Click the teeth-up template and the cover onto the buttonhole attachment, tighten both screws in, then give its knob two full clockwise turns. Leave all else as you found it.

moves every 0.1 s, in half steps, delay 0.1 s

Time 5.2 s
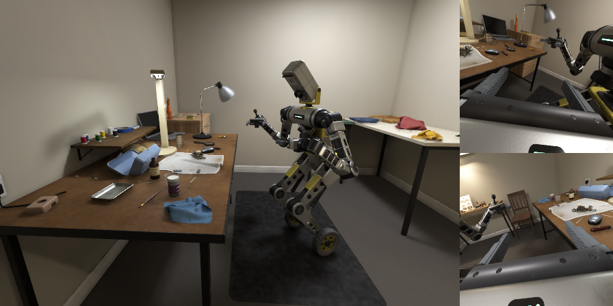C517 R547569666473507404404502527110e617612712 L578575556459507591591500541110e657609528

hold
R500494500 L500494500
R500480500e500482500 L500480500e500482500
R500464500e500464500 L500464500e500464500
R500454500e498456502 L500454500e500456498
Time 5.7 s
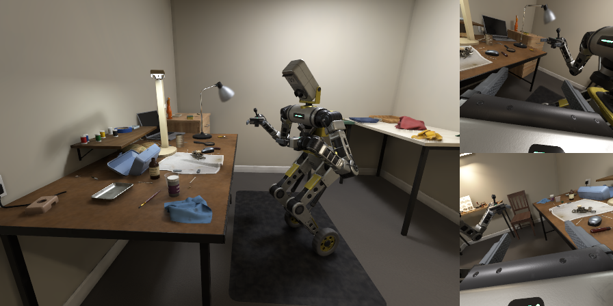C517 R547566666473507404404501527110e617610713 L578571556459507591591500541110e657608528

R500454500e496458504 L500454500e498458496
R500456500e498460502 L500458500e498460498
R500468500e506462494 L500470500e502462504
Re508476492 L500486500e504476506
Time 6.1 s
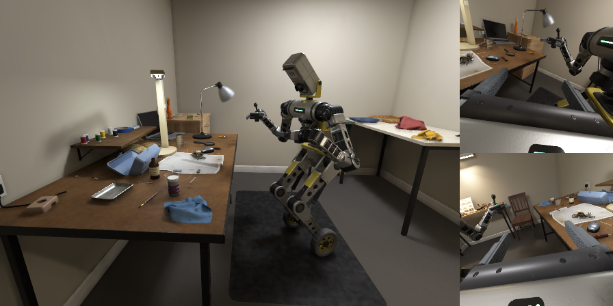C517 R547556666473507404404501527110e616601713 L578562556459507591591500541110e657599527

hold
hold
hold
hold
R492496500502502500500 L492496496498494500500
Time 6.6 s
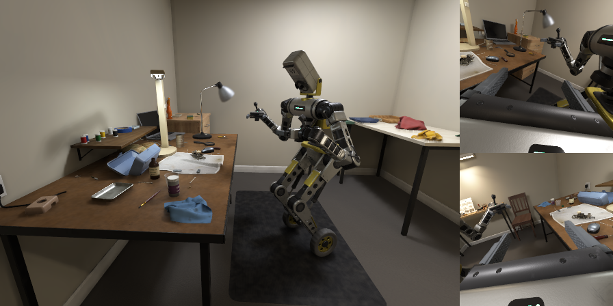C517 R547555666473507404404502527110e617598712 L578561556459507591591500541110e657596528

R478492500504506500500 L480492490496486498470
R458488498508514498500 L466486480494476496500
R440486498512520496500 L452484472492466494500
R420486498516526494500 L438484466490456492500
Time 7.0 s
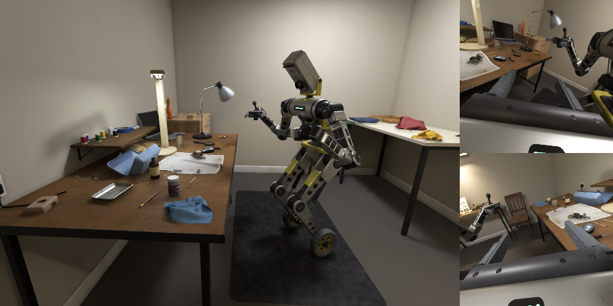C517 R542554665468510406405501532110e613596715 L574559554451510586587500550080e657595527

R404488498516532492500 L428486462490448492500
R396492496518536490500 L426488458490446490500
R394498498518536490500 L426492456490446488500e482480472
R398506498516534490500 L426496458492446488500
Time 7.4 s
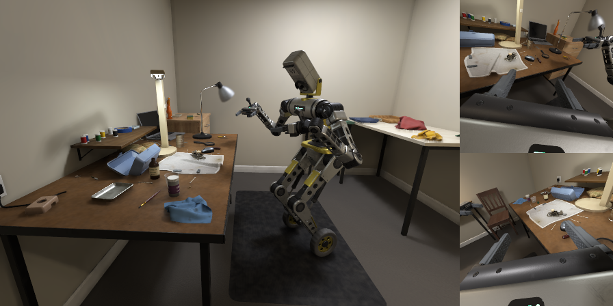C517 R523551665449524417415501552110e600588725 L559556546424520562563499577080e655591522

R404510498516532488500 L426500458494446488500
R418512498514528490500 L426506458496446486500
R434514500510522492500 L428508458496446486500
R454514502506516494500 L434512462496450488500
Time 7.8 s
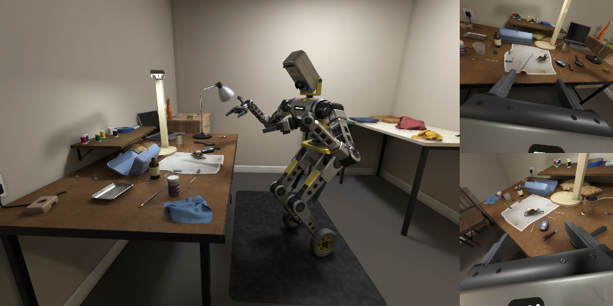C517 R502553664435538434429500571110e587575732 L543556537409531527528499596080e647587516

R472510502504510496500 L444514468498458490500
R488506500 L462512478500470492500
R496502500500502500500 L478508486500482494500
L490504492
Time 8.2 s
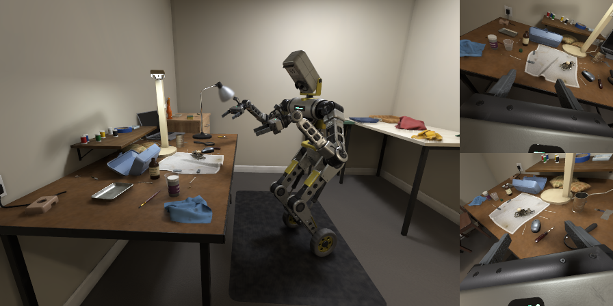C517 R495555665431542441435500576110e582571733 L531558530407538498498500600080e632587518

L496502498500498500500
hold
hold
B500500501
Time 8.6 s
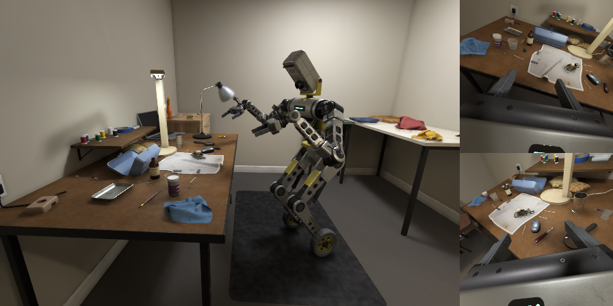C517 R495555665431542441435500576110e582571733 L529559529408539495494500600080e631587519

B500500507
B500500520
R500500498 B500500534
R500500496 L502500498 B500500547
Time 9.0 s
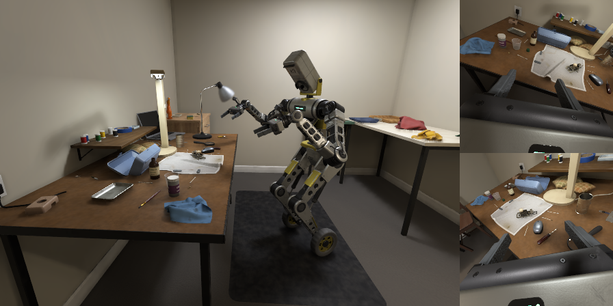C517 R494555659433542439432500574110e579571731 L533559525408539491490500600080e633587518

L502500498500498500500 B500500558
R500498498 B500500566
B500500570
B500500572
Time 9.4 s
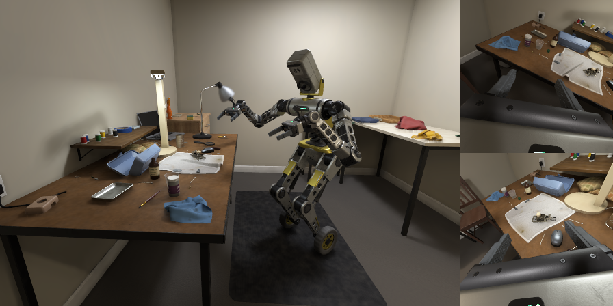C517 R490555631445542428420500560110e562571719 L553559507412539474472500596080e652587519

L502500498 B500500572
B500500568
L500500500 B500500560
B500500551
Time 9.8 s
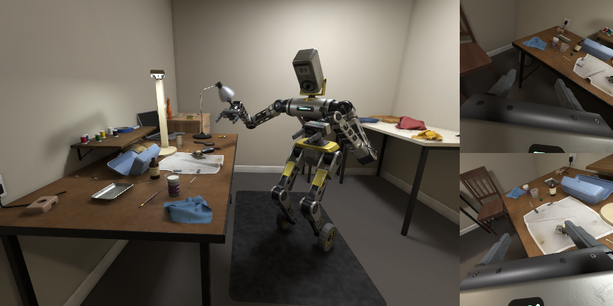C517 R492555599462542418409500542110e544571700 L581559492419539456452500588080e675587524

B500500540
R500500502 L498500500 B500500526
B500500512
R500500504 L496500502 B502500503
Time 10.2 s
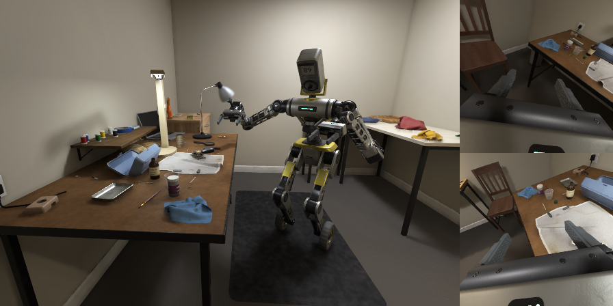C517 R496555584471542414405500532110e535571688 L595559486424539447443500582080e687587529

R500500502 B508500501
B514500503
R498502498 B521500506
B527500508
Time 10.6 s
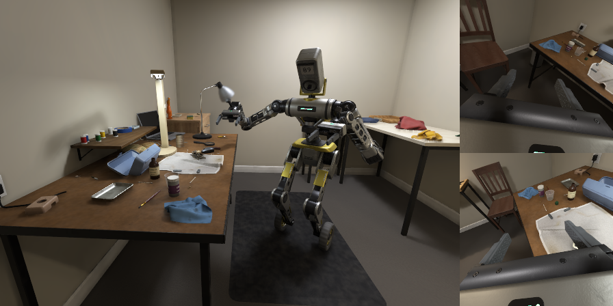C517 R493555580472542414405500531110e533571685 L593559483425539447442500582080e685587527

B533500510
B539501512
B544501514
B549501515
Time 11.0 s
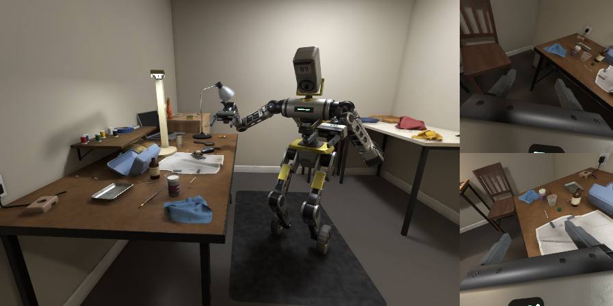C517 R485555563474542413404500528110e522571671 L588559470427539444440500580080e679587518

B553500516
B557501517
B561501518
B564501519
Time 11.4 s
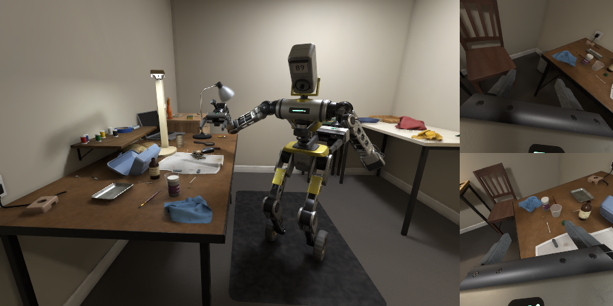C517 R473555537479542412403500523110e506571647 L581559449429539441436500577080e670587502

B567501520
R500500498 B569501521
L502500498 B571502521
B572502522
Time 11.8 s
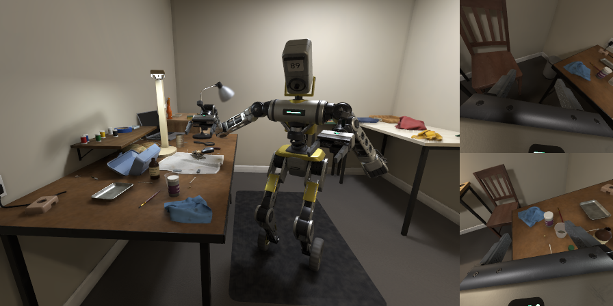C517 R461555504484542411401500517110e486571616 L573559422433539436431500572080e659587481

B573502522
B572501522
B572501521
B570501521
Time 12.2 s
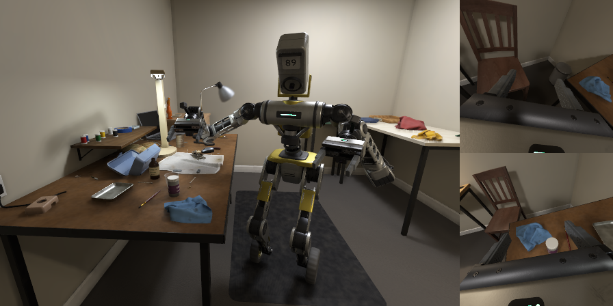C517 R449555467490542410401500511110e467571581 L567559393438539432426500568080e649587458

B568501520
B566501520
B564501519
R500500502 L498500500 B560501518
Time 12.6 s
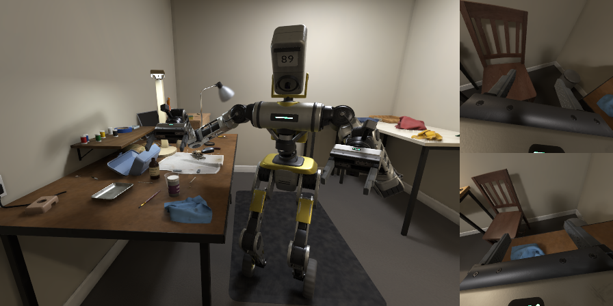C517 R441555432496542409400500504110e451571547 L563559366442539428422500563080e641587435

L498500502500502500500 B556501517
B552501516
B547501514
B542501512
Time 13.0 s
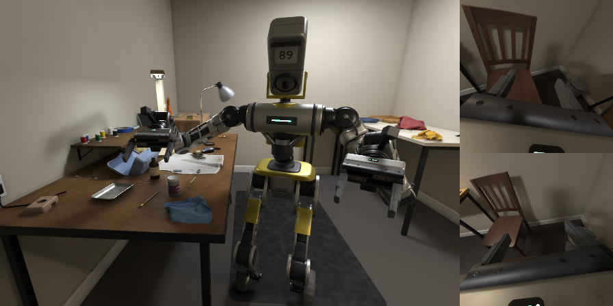C517 R436555404501542409400500499110e440571518 L561559343445539426420500560080e635587416

B536500511
B530500509
L500498500 B524500507
B519500506
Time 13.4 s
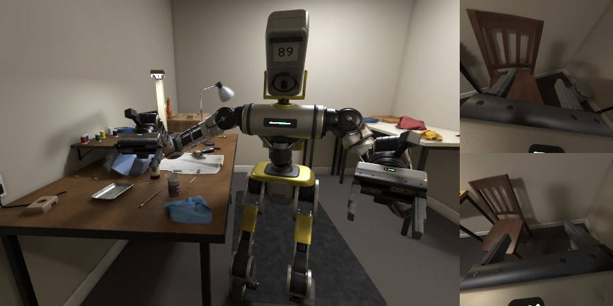C517 R433555386503542409400500496110e433571498 L560559330447539424418500557080e632587404

B513500504
hold
hold
hold
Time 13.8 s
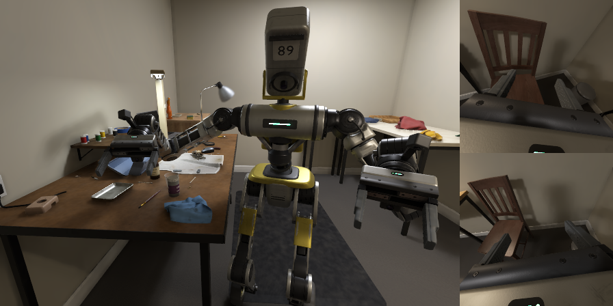C517 R432555380504542409400500495110e431571491 L560559325448539424417500556080e630587399

hold
hold
hold
R492500506506504502500
R484500514516510502500
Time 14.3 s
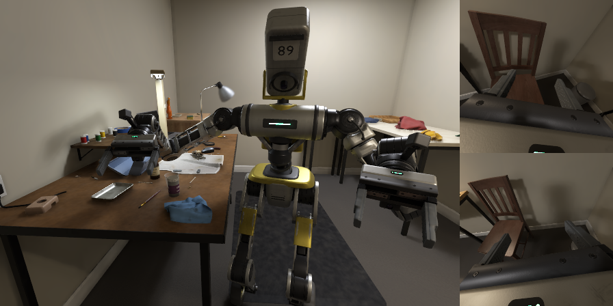C517 R432555381504542409400500495110e431571491 L560559325448539424417500556080e631587399

R470500524528520502500
R454500536538530504500
R436502550544538504500
R424506562548546504500
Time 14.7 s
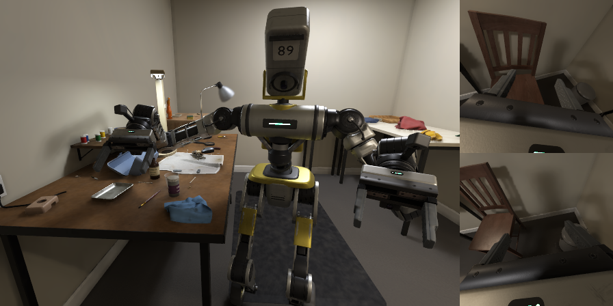C517 R426555386491559419400497509110e426560492 L560559325448539424417500556080e630587399

R414510570546552502500
R408510576540554500500
R404516580534556498500
R402520582528556500500
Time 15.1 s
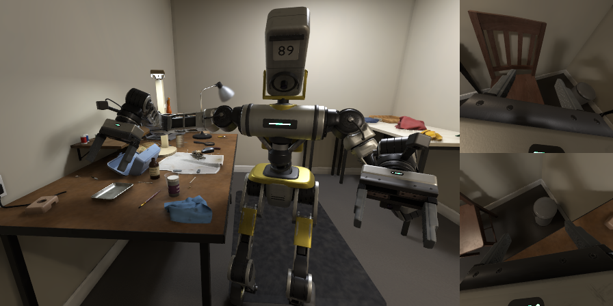C517 R408557401466580451411488543110e422542493 L560559325448539424417500556080e630587399

R400524582520558506500
R402528582512558512500
R402530580508556518500
R402530580506556526500
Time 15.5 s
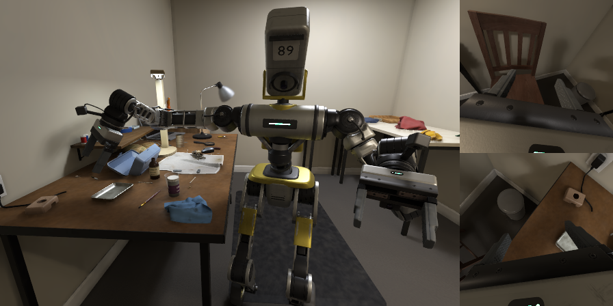C517 R386562419449584484437477574110e423535497 L560559325448539424417500556080e630587399

R404534576506556532500
R410536572506554538500
R422536562506546538500
R438532552508538536500
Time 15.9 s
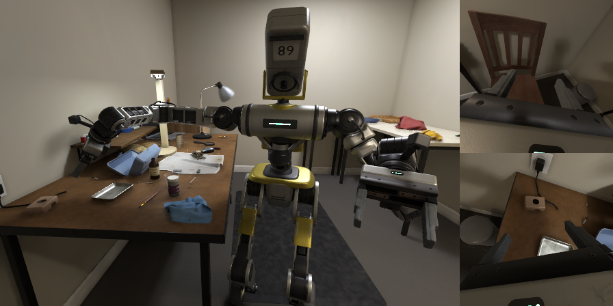C517 R365569436430570513480463591110e423532498 L560559325448539424417500556080e631587399

R460524536506526526500
R478516518504516516500
R490506508502508510500
hold
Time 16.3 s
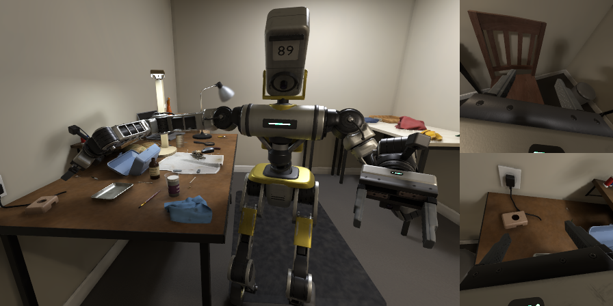C517 R355574445422554532508458590110e423543495 L560559325448539424417500556080e630587399

hold
hold
R492504496496496498500
R482510492492494498500
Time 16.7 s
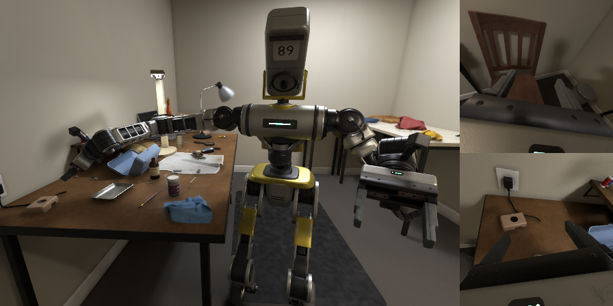C517 R355574445422553533510458590110e423544495 L560559325448539424417500556080e630587399

R468520490484490500500
R454532486478486498500
R444538484474484498500
R440546480472484498500
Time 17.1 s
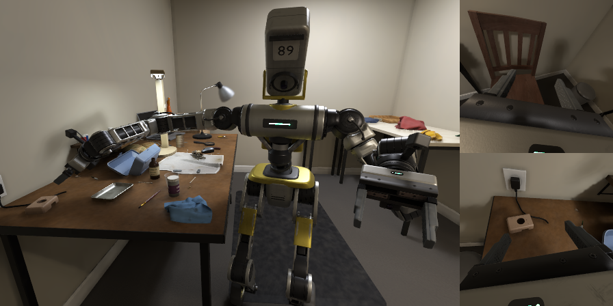C517 R348578443420556521503468595110e423542496 L560559325448539424417500556080e630587399

R442548480472484496500
R448550482474484496500
R454550484478486496500
R460548486480488496500
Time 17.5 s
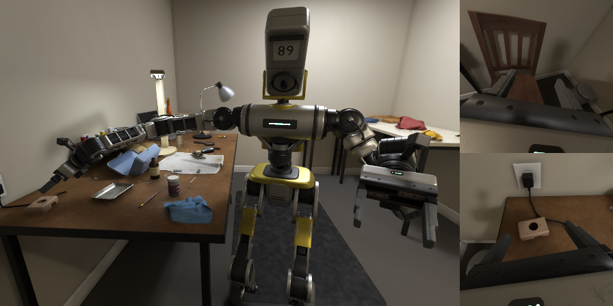C517 R336588439420560500491488599110e423546496 L560559325448539424417500556080e630587399

R470542490486490498500
R482534494492494498500
R492524496496498498500
R496514498
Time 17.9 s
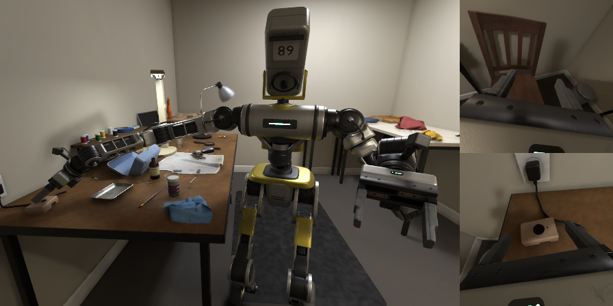C517 R329598437422562488484499599110e424553492 L560559325448539424417500556080e630587399

R500506500
hold
R500500500
hold
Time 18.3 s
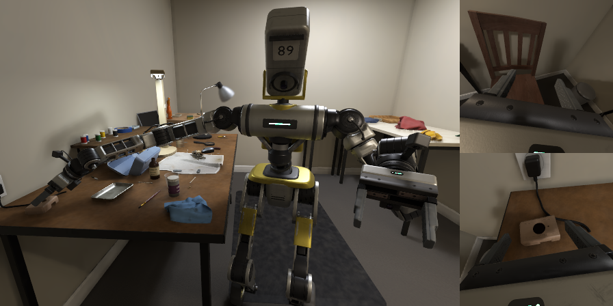C517 R329599437422562488484499599110e424555491 L560559325448539424417500556080e630587399

hold
R496504500
R494510500
R490520498498500500500
R488526498
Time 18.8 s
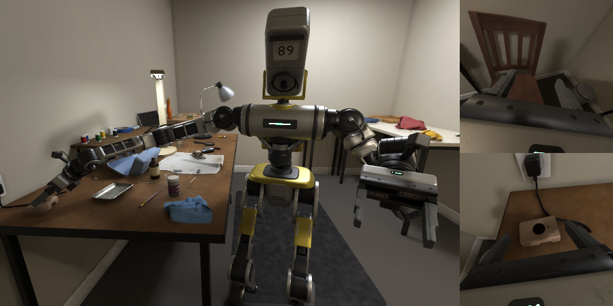C517 R328601437423562488484499599110e425556490 L560559325448539424417500556080e630587399

R492528500
R496526500500500502500
R498518500
R500512500
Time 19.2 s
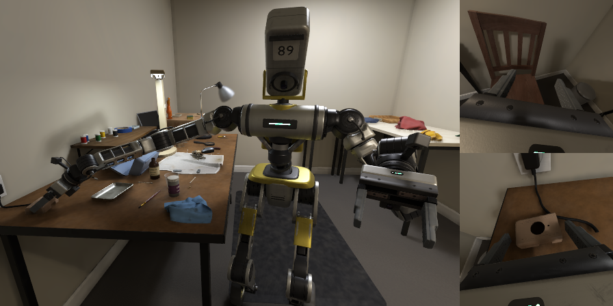C517 R326606437422561487484500599110e425560487 L560559325448539424417500556080e630587399

hold
hold
R500500500500500500474
hold
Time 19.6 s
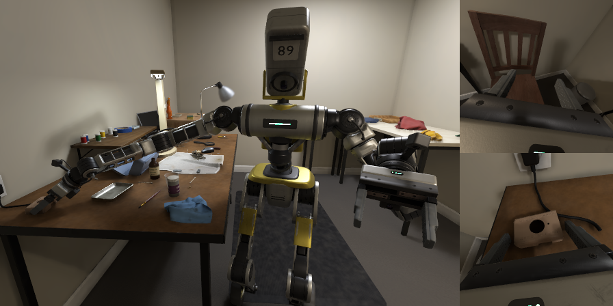C517 R326608437422561487484500599110e426560486 L560559325448539424417500556080e630587399

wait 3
R500500500500500500493
hold
hold
R500494500500500498500
R502486498500500496500
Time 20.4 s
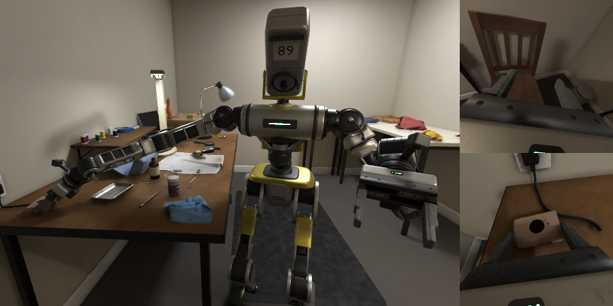C517 R326608437422561487484500599090e426560486 L560559325448539424417500556080e630587399

R510474496502498490500
R522466490504496482500
R538458484506492472500
R554454478508488464500
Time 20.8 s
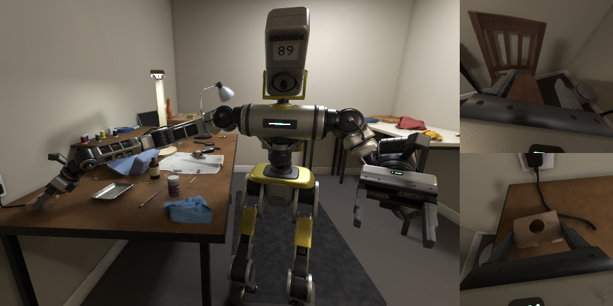C517 R329602435429569487482500598090e424557487 L560559325448539424417500556080e630587399

R570448472510484462500
R580448466510484462500
R586448464508482470500
R590450462506482480500
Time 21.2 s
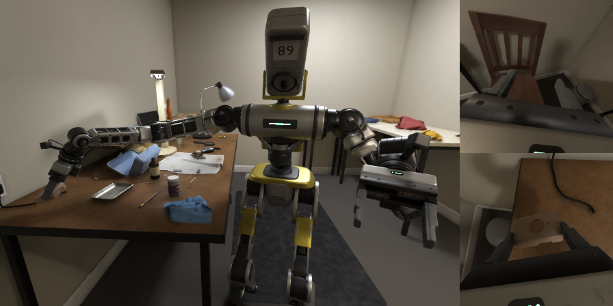C517 R345590429452586485471500596090e423550487 L560559325448539424417500556080e630587399

R592452462504480492500
R594456460498480502500
R592458460492482512500
R592464458488482522500
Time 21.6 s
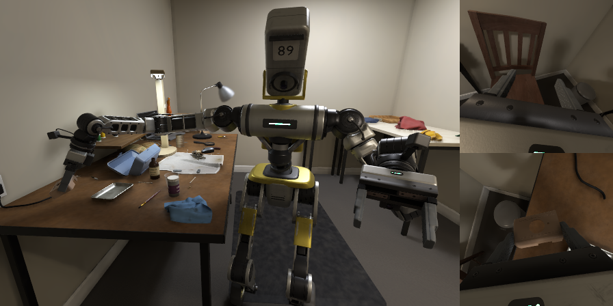C517 R365580420457588479457500590090e422543493 L560559325448539424417500556080e630587399

R588474460484482528500
R580484466482482528500
R558492476482486522500
R538496484486492516500
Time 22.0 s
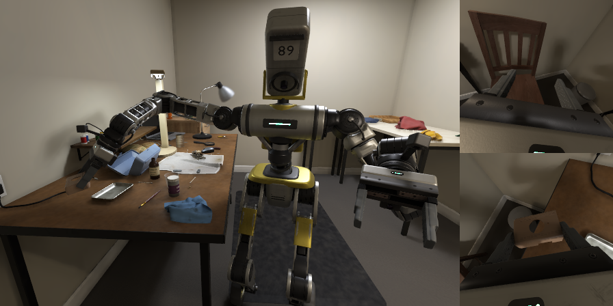C517 R382575412443574464446499584090e426519501 L560559325448539424417500556080e630587399

R520498492492496508500
hold
hold
hold
hold
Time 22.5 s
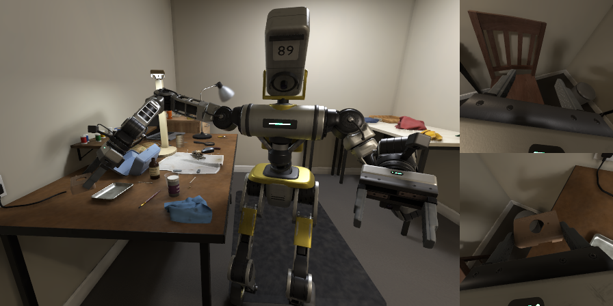C517 R386574411441569459444501583090e427516502 L560559325448539424417500556080e630587399

hold
B495500498
B486500494
B475500489
B464501484
